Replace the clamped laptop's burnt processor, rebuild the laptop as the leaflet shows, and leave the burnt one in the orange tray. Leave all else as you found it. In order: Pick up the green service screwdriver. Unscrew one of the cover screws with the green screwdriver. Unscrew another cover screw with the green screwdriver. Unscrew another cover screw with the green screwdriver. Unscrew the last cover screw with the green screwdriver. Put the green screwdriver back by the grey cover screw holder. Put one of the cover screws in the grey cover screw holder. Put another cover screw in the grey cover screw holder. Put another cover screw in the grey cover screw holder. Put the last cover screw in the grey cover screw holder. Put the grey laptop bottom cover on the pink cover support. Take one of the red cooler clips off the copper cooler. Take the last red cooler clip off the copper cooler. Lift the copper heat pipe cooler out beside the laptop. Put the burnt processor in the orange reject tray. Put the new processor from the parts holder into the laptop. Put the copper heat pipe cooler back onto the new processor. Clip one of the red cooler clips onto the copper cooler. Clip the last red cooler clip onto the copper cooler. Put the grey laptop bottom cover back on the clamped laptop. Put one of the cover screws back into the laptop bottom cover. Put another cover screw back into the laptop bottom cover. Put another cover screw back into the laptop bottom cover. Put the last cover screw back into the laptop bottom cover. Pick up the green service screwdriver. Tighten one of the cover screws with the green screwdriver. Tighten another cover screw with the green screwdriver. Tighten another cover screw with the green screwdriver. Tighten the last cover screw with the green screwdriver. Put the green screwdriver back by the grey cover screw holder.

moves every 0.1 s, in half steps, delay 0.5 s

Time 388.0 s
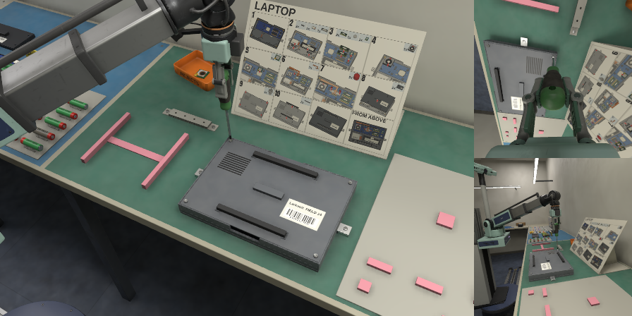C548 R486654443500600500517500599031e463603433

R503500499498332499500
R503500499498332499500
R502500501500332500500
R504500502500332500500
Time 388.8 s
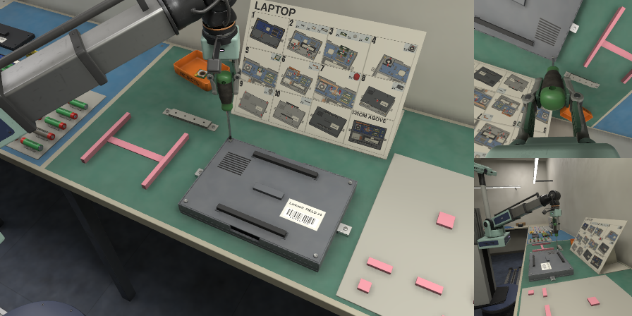C548 R486653442500600500400500495031e464603433

R500510500500438500500
R500510500500520500500
R501506498500588500500
R499504497500634500500
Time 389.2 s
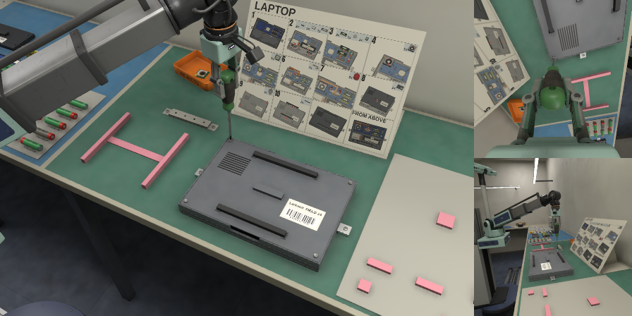C548 R487654442500600500441500419031e464603433

R499504497500656500500
R498504499500662500500
R498504499500666500500
R498504499500668500500
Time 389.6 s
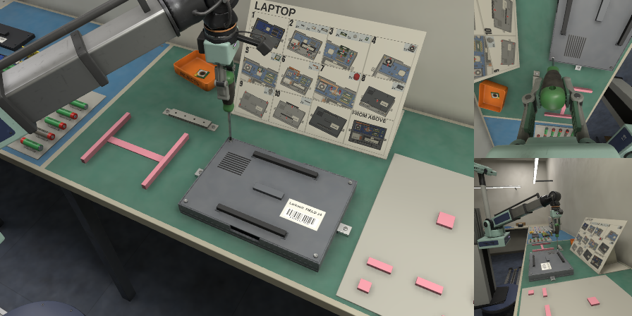C548 R487655443500600500466500406031e464604433

R498504499500668500500
R497504501500668500500
R497504501500668500500
R497504501500668500500
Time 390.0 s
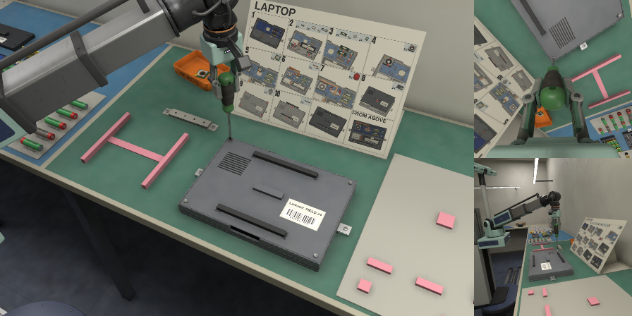C548 R486655442500600500414500449031e464604433

R497504501500668500500
R499504502500668500500
R498504504500668500500
R498504504500668500500
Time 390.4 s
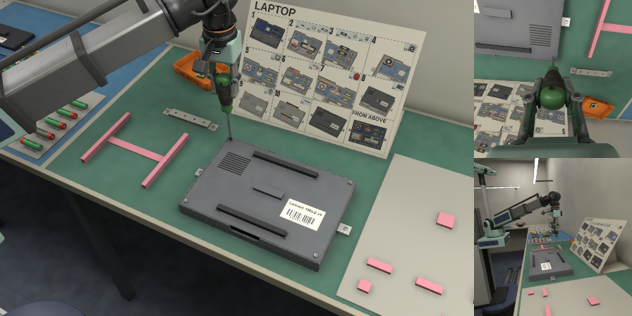C548 R486655442500600500406500535031e464604433

R501504503500668500500
R501504503500668500500
R501504503500668500500
R501504503500668500500
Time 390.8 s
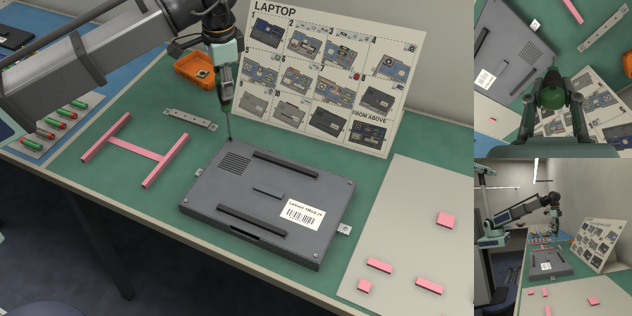C548 R486655442500600500480500598031e463604433

R501504503500668500500
R504504502500668500500
R504504502500660500500
R502498501500620500500
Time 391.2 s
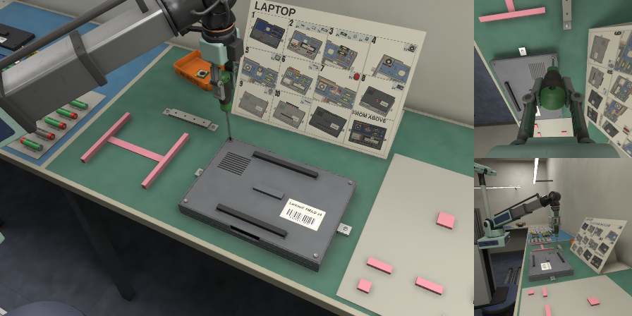C548 R486655443500600500564500577031e464604433

R502492501500562500500
R500492500500482500500
R498492499500412500500
R496496498500366500500
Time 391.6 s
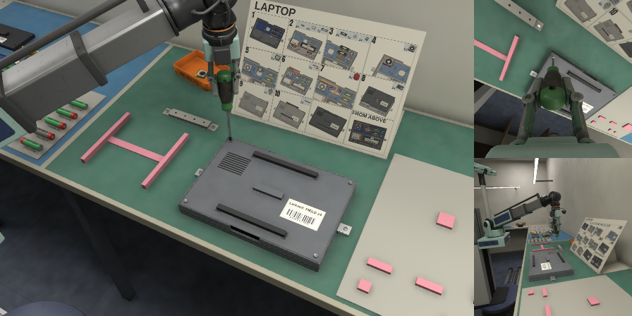C548 R486655443500600500600500510031e464604433

R496498498500344500500
R496498498500338500500
R498498499500334500500
R498500499500334500500
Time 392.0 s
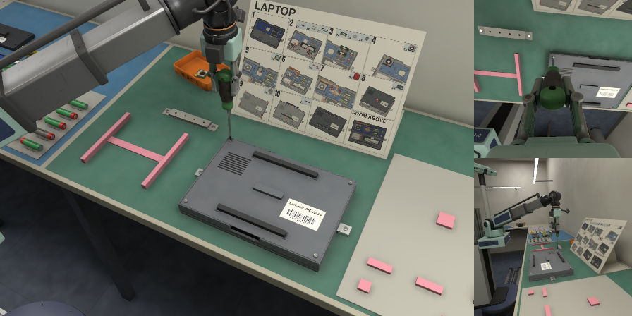C548 R486654443500600500596500470031e464604433

R499500497500332500500
R499500497500332500500
R502500496500332500500
R502498496500332500500
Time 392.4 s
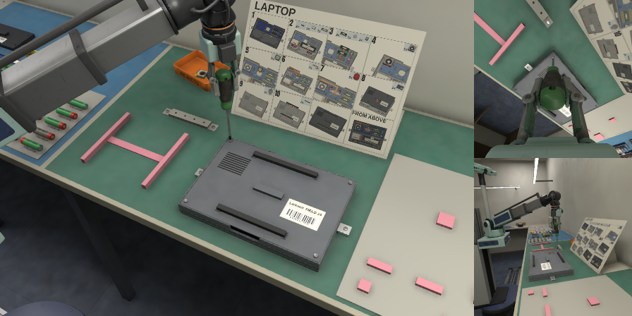C548 R486654443500600500592500539031e464603433

R502500496500332500500
R501500498500332500500
R503500499500332500500
R503500499498332499500
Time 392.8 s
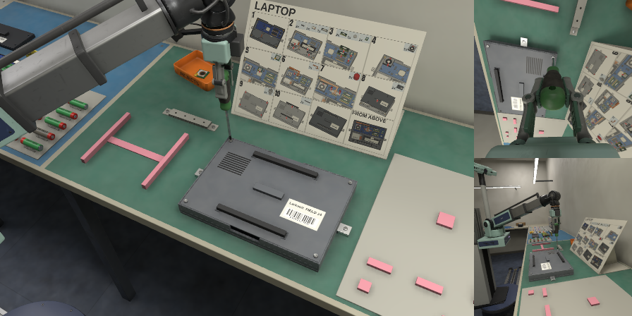C548 R485654443500600500517500599031e463603433

R503498499498332499500
R503498499500332500500
R504498502500334500500
R504500502500334500500
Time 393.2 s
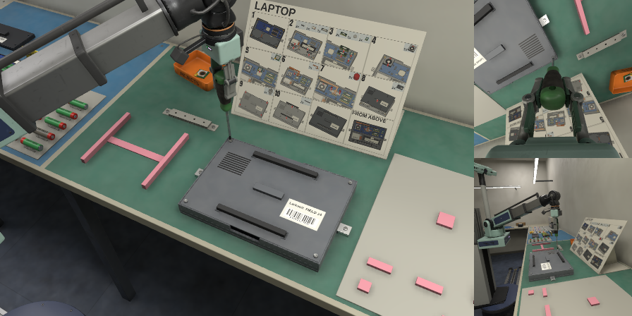C548 R486654442500600500443500582031e464603432

R501500503500332500500
R501500503500332500500
R501500503500340500500
R501500503500382500500
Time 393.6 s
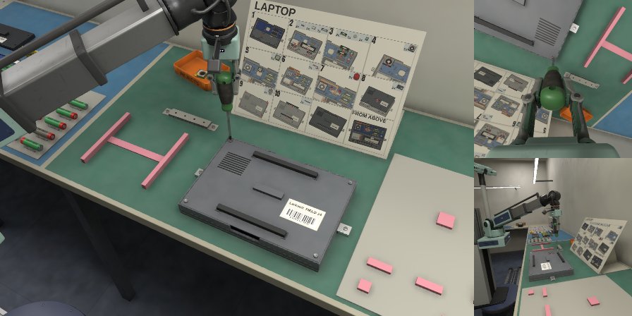C548 R486654442500600500400500495031e464603432

R500500500500430500500
hold
hold
hold
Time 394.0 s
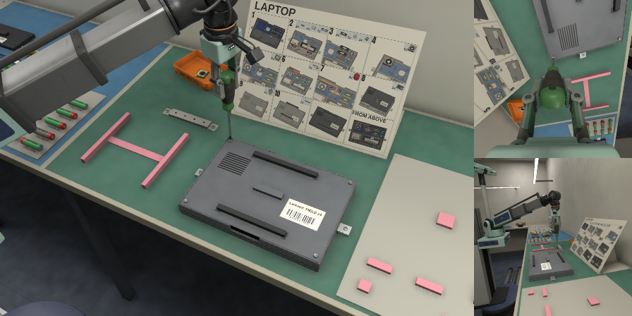C548 R487654442500600500441500419031e464603433

hold
R500504500
R500510500500510500500
R500510500500552500500
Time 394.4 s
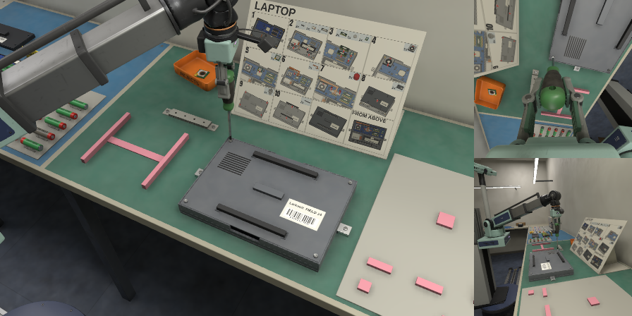C548 R487654443500600500477500403031e465603433

R500508500500600500500
R499504497500638500500
R499504497500656500500
R499504497500664500500
R498504499500666500500
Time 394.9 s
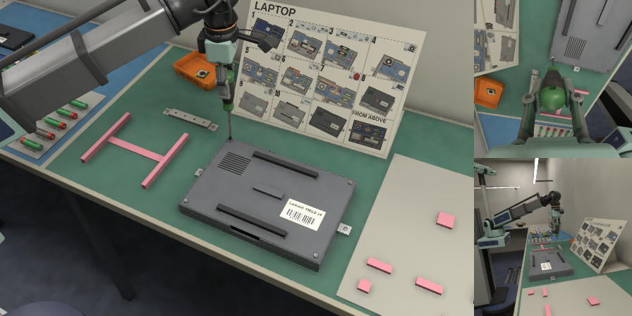C548 R487654442500600500477500403031e464604433

R498504499500668500500
R497504501500668500500
R497504501500668500500
R497504501500668500500
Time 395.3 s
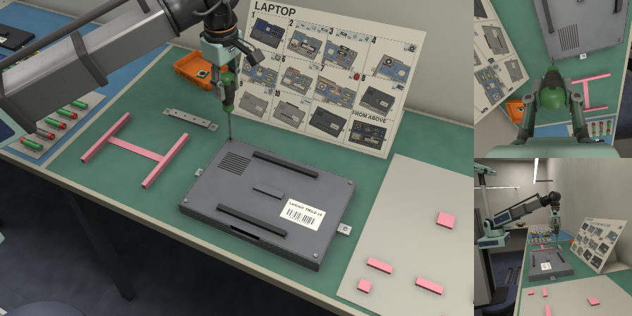C548 R486655442500600500426500432031e464604433

R497504501500668500500
R499504502500668500500
R499504502500668500500
R498504504500668500500
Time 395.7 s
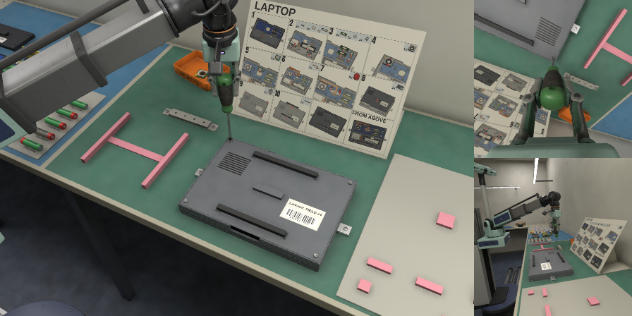C548 R486655442500600500401500515031e464604432

R498504504500668500500
R501504503500668500500
R501504503500668500500
R501504503502668501500
